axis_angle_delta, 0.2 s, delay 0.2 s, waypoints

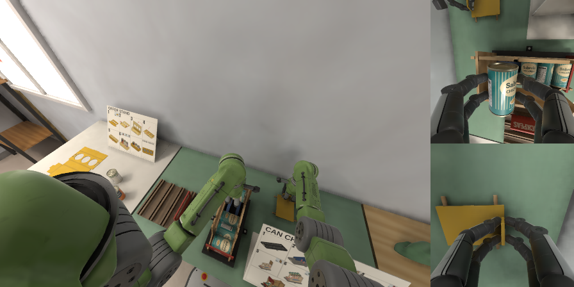R 612 -197 32, 0 0 -100, 100 4 0, 3, tips 19 -8 147, 18 11 147, -18 11 147, -18 -9 147. L 427 59 224, 21 -10 -97, -98 -1 -21, 46, tips 19 31 146, 18 -31 146, -18 -31 146, -18 31 146. Base. Camera 108 30 863, 64 26 -73, 37 -93 0

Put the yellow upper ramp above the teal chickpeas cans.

right position: 0.0 0.0 0.0; gripper: 0.0; thumb: 0.0 1.8 -1.0; index: 0.0 -2.6 -1.4; middle: 0.0 -2.6 -1.4; ring: 0.0 2.5 -1.5
left position: 0.0 -0.6 -2.4; rotation: 0.99 0.14 -0.01 5.3; gripper: 3.1; thumb: 0.0 -1.8 -0.5; index: 0.0 2.6 -0.8; middle: 0.0 2.6 -0.8; ring: 0.0 -2.7 -0.8
base: 0.0 0.0 0.0
